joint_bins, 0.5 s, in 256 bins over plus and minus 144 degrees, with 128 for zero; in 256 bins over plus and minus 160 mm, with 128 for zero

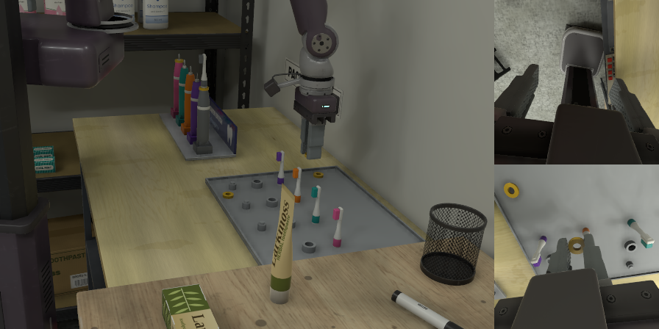R joints 88 45 28 86 0 21 -19, 73 -599 113, 0 -1 -100, -94 -35 0, 20. L joints -17 3 17 123 0 37 17, 334 103 327, 0 0 -100, 0 -100 0, 94. Torso joints 876. Base. Camera -1050 -503 549, 92 3 -39, 5 -100 5

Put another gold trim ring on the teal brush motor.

114 118 132 140 128 123 141 1 128 128 128 128 128 128 128 255 128 128 128 128
